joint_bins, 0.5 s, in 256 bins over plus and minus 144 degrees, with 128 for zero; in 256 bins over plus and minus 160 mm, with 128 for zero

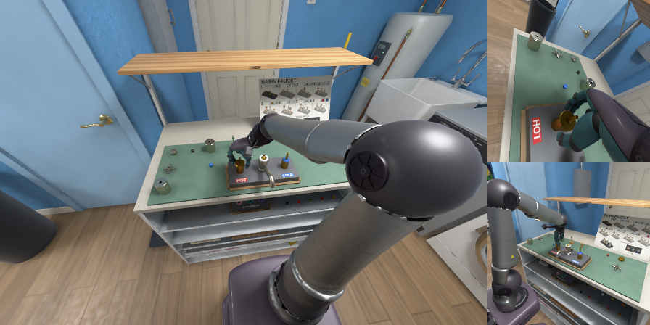R joints 36 11 40 107 30 43 -68, 486 98 95, 0 -1 -100, 62 79 -1, 46, tips 15 16 124, 23 77 126, 6 78 126, -10 41 66, -21 39 60. Torso joints 553. Base. Head -7 46. Camera 21 143 580, 69 -9 -72, -13 -99 0

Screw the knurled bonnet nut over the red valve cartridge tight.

122 145 132 109 112 157 101 124 128 128 128 128 128 128 128 128 128 128 128 128 128 128 128 128 128 128 128 128 128
